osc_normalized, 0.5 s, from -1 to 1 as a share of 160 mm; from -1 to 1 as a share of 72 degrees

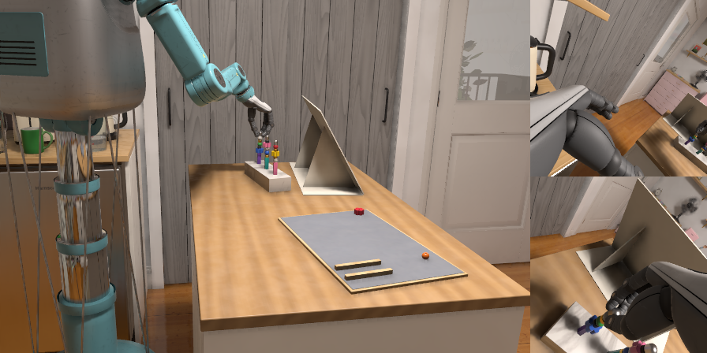R 445 -406 156, 0 1 -100, 67 -74 -1, 5, tips 15 38 124, 24 57 125, 7 59 125. L 326 252 299, -8 -92 -37, -99 4 12, 96, tips 15 12 123, 21 -106 124, 4 -106 125. Base. Camera -1132 -957 463, 91 31 -27, 32 -95 2

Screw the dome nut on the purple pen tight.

[0.014, -0.001, 0.000, -0.003, 0.000, -0.786, 1.00, 0.000, -0.014, 0.008, 0.001, 0.006, 0.005, 0.000, 0.000, 0.000, 0.000, 0.000, 0.000, 0.000, 0.000, 0.000, -1.00, 0.000, 0.000, 0.000, 0.000, 0.000, 0.000, 0.000, 0.000, 0.000, 0.000, 0.000, 0.000]
